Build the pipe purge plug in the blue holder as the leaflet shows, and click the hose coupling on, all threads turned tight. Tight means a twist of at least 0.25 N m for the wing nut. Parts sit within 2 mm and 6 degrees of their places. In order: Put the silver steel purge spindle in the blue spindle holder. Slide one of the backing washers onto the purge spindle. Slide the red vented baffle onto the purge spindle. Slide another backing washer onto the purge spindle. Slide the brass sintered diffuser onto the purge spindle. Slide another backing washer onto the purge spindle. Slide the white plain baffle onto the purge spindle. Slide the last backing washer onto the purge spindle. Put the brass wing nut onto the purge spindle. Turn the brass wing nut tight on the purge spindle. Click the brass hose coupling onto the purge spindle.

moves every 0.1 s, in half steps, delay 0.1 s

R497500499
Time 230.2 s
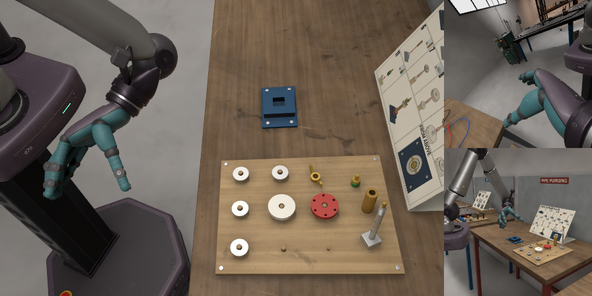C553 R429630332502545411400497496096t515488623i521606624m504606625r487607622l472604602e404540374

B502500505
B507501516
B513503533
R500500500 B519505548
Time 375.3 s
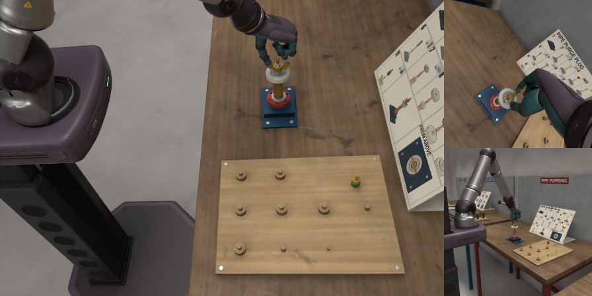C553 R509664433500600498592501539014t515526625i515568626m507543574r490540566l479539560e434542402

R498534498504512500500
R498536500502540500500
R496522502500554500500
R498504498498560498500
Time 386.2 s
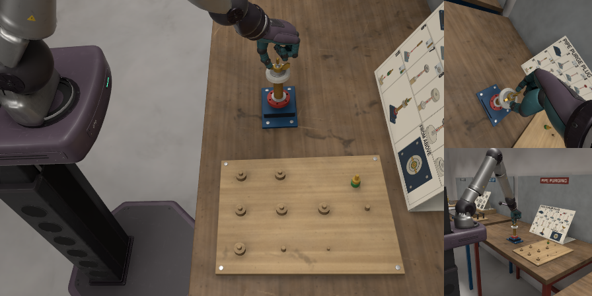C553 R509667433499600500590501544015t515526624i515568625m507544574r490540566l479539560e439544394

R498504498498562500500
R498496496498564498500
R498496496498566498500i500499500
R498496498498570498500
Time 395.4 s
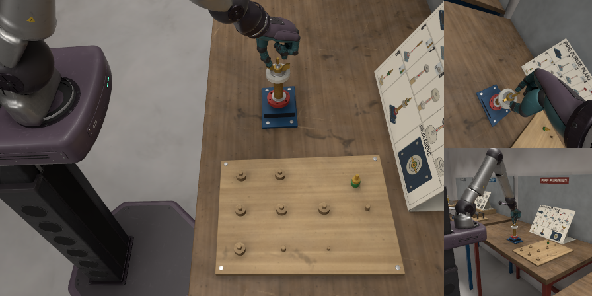C553 R509665433500600500586500550015t515526624i515568626m507543574r490540566l479539560e439544389

R498498498500500500500
hold
hold
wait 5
R498522500500516500500
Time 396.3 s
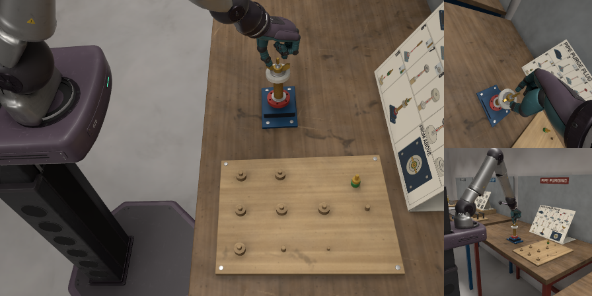C553 R509665433500600500586500551015t515526624i515568626m507543574r490540566l479539560e439544388

R498540500500534500500
R496540502500550500500
R498520500500558500500
R498504498498562498500
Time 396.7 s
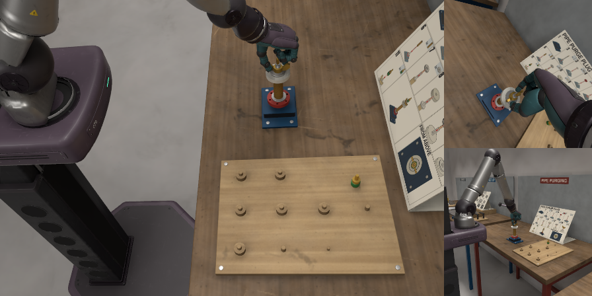C553 R509670433499600500593501537015t515526624i515568626m507543574r490540566l479539560e439545400

R498496496498564498500
R498496498498568498500
R500496498500572498500
R500496500500576498500e417578676
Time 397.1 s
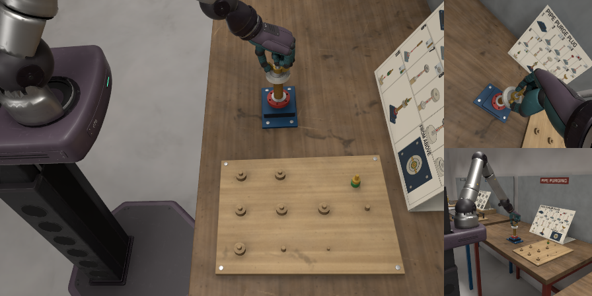C553 R509671433499600500600501502015t515526624i515568626m507543574r490540566l479539560e430547428

R500496498498578498500i500500499
R500496498498596500500
R500496498498616500500
R500494502498634498500t501501500
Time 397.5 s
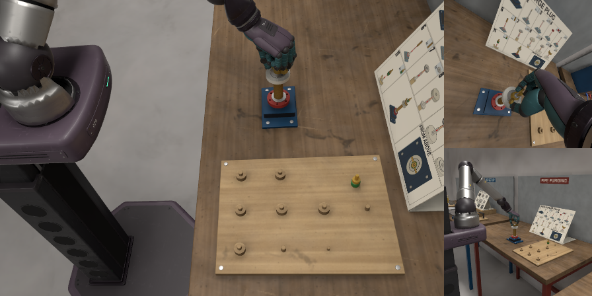C553 R509671433499600501590501457016t514525624i515568625m507544574r490540566l479539560e417561455

R498496502498642498500
R498498500498644500500
R496500496498644502500
R496500494500644502500
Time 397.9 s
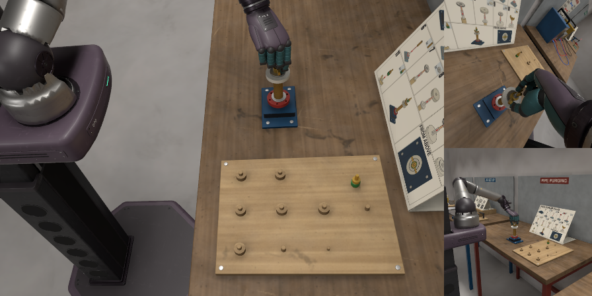C553 R509670434501600501533501406016t514525625i515568625m507544574r490540566l479539560e415588472

R496500494500646502500t502502500
R496498494500646502500
R496498494502646504500i499499501e628528424
R496498494502644504500
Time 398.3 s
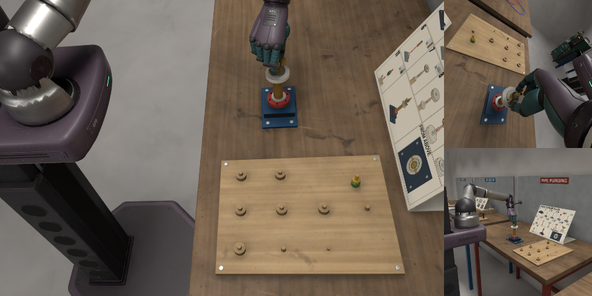C553 R509670434502600500452501412015t515526625i515568625m507544574r490540566l479539560e433598467

R498498492504640502500
R498482494504594502500
R498462494504532502500i500499500
R498460496504458502500e479486515
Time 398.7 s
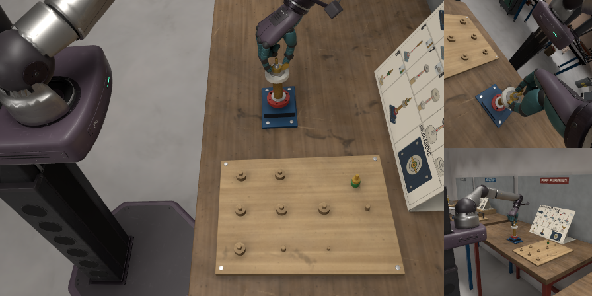C553 R509670433501600499405500470015t515526625i515568626m507543574r490540566l479539560e449599455

R498474498502404500500t501501499e444492547
R498490498500372500500t499500500e417494566
R498498498500360500500t499499500i500500499e396482569
R498496496500356500500
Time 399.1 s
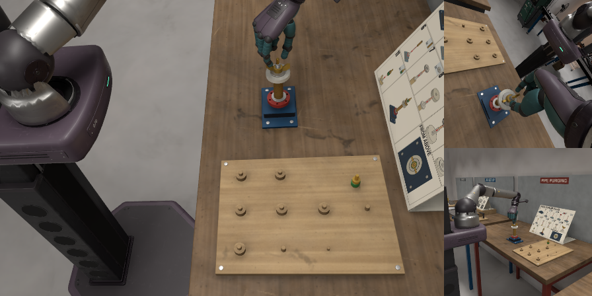C553 R509665434501600501423501437014t516527624i515567626m507543574r490540566l479539560e442597460

R498496496498354500500i500501500e377462556
R498496496498354500500
R498498496496354500500
R498498496498354498500
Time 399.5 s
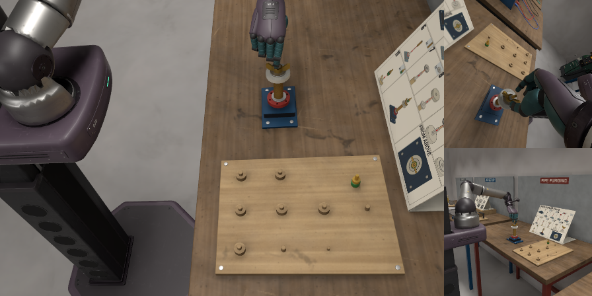C553 R509665434500600501495501400015t515526624i515568626m507544574r490540566l479539560e423590470

R496500496498354498500
R496500496500354498500
R494502494500356498500
R496500496500376498500
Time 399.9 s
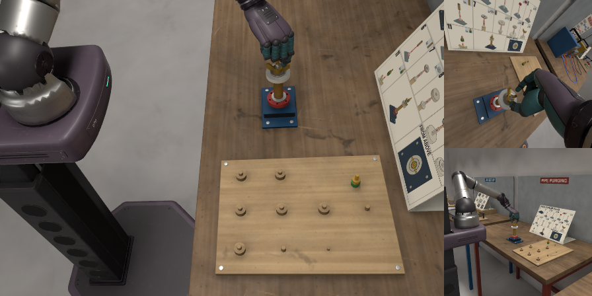C553 R509665433499600501571502429015t515526624i515568626m507544574r490540566l479539560e411571465

R496496498500402496500
R498494502500422496500
R498496502500432496500
R498496500502436498500
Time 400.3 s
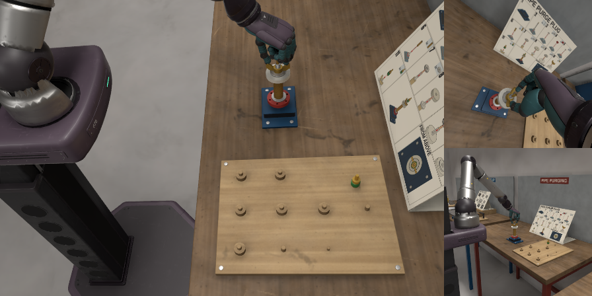C553 R509665433498600500599502484015t515526624i515568626m507544574r490540566l479539560e421549439

R500494500502438498500
R500492498502440498500
R500492500502442498500
R498494500502442498500
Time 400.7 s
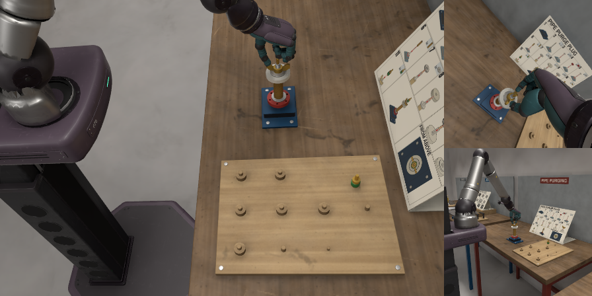C553 R509666433499600499598501521015t515526624i515568626m507544574r490540566l479539560e432543414

R500500500502452498500
R500520498504484498500
R498536498502518500500
R496534500502546500500
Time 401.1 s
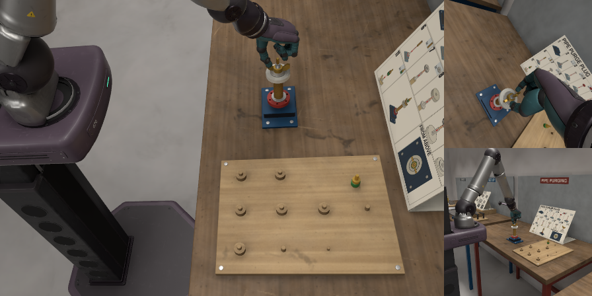C553 R509666433500600499589500546015t515526624i515568626m507544574r490540566l479539560e439544394

R498516500500558500500
R498502498500562498500
R500496496500564498500
R500496496500568498500
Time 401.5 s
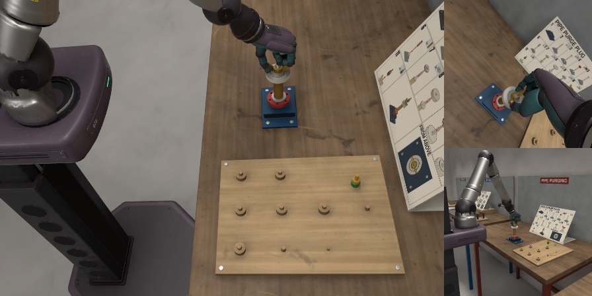C553 R509671433499600500598501519015t515526624i515568626m507544574r490540566l479539560e435545415

R500496498498570498500
R500496500498572498500i500499499e413582678
R500496500498576500500
R500496498498596500500
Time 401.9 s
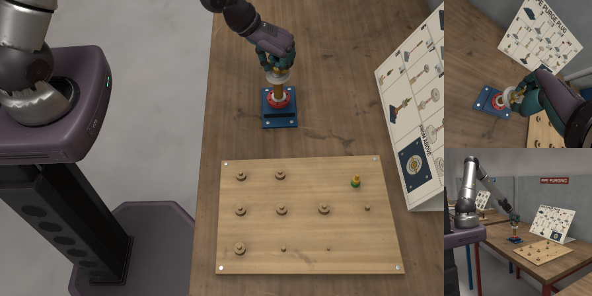C553 R509671433499600500598501480015t514526624i515568626m507544574r490540566l479539560e423553444

R500494498498616500500
R500494500498630498500t502501500i499500500
R498494500498634498500
R498496498498636498500e548630536
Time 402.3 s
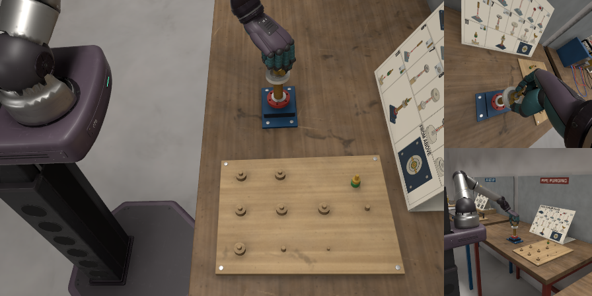C553 R509671433499600501568501427016t513525624i516568625m507544574r490540566l479539560e412578468

R498496496498638500500t503502500i499499500
R498496494498640502500t504502500
R496496494500640502500t505502500
R496498492500638502500e627536442
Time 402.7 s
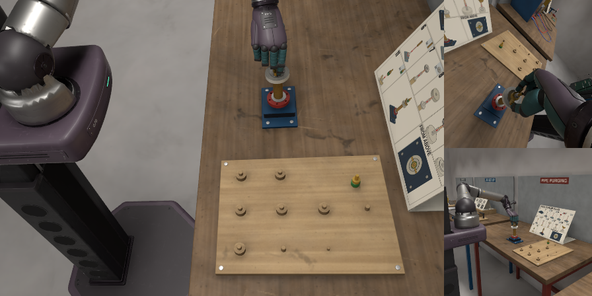C553 R509671434501600500497500400016t512525625i515568625m507544574r490540566l479539560e422596472

R496496492502632502500t507503500e621526434
R496496492502612502500e599518439
R498496494502586502500t508504499i498499500
R498496494502562502500t509504499
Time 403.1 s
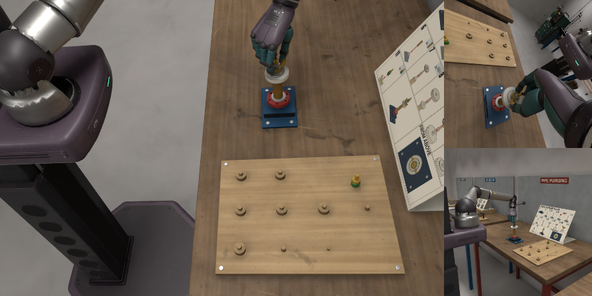C553 R509671434501600499430500429017t511524625i516568625m507544574r490540566l479539560e440602463

R498496496502544502500t510505499
Rt511505499
Ri497499499
R496496498t512506499
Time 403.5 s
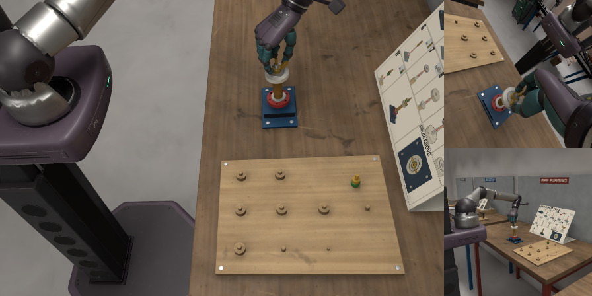C553 R509671433500600499412499452017t511524624i516568626m507544574r490540566l479539560e446602458

hold
Rt513506499
Rt513507499
hold
Rt514508499
hold
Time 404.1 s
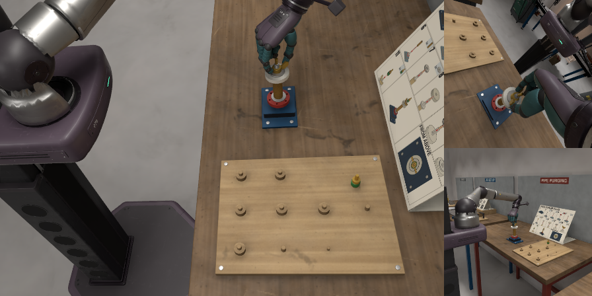C553 R509671433500600500412500452017t513524624i515568625m507544574r490540566l479539560e446602458

Rt515507499i498501499
R496494498502494500500t515506499i498502499
R496490498502478500500
R496474496500464500500i497502500
R496448496500456500500
R496442496500446500500e459474526
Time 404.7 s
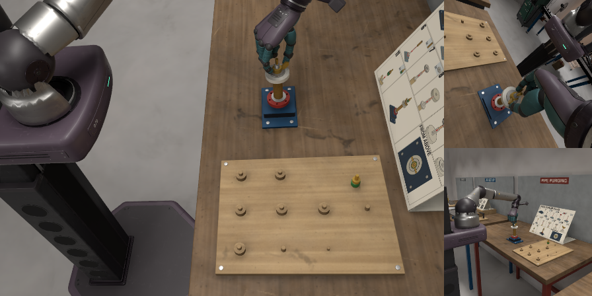C553 R509670434500600500418500443017t518524625i515569625m507544574r490540566l479539560e444601460

R498458496500432500500e444480533
R498486500500420500500t494498500i500499500e434490541
R500496500498414500500t489495501
R500482496498430500500t490495501i501499500
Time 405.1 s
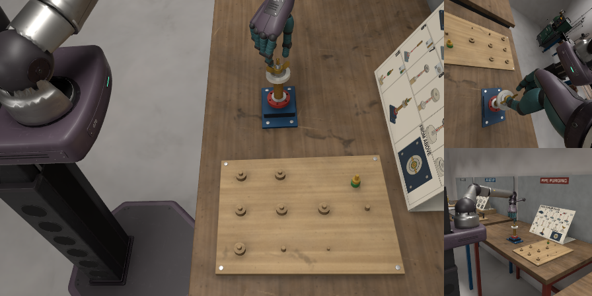C553 R509663433500600501444500417013t526529624i514571625m507544574r490540566l479539560e436597465

R503458488498456498500t494497500
R516448465500472498500
R535458434500474498500
R551478404500470500500
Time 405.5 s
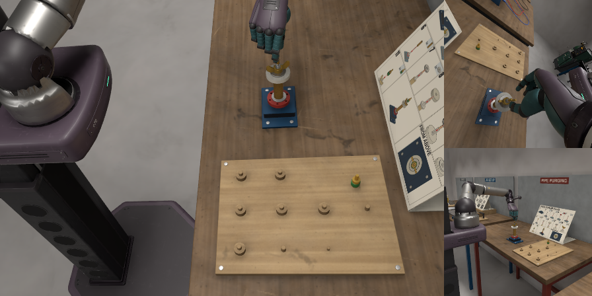C553 R510658432500600500473500404018t516524624i515570625m507543574r490540566l479539560e428592468

R560496391500466500500e545494472
R560508387500466500500e548500470
R560518387500464498500
R560528389500464498500
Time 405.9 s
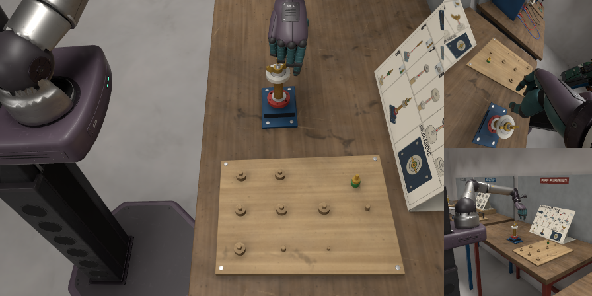C553 R520656415499600500492500400018t515524624i515570625m507543574r490540566l479539560e434589463

R560538389500466498500
R557548393498466498500
R555558397498468498500
R553568403500468498500
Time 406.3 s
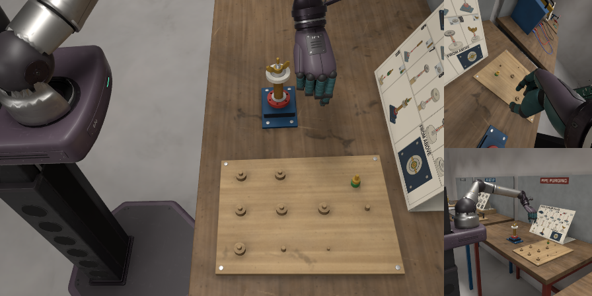C553 R530662397499600500512500401018t515524624i515570625m507543574r490540566l479539560e444590456

R551574406500470498500
R549580410500472498500
R546580414500474498500e561540441
R540572424500476498500
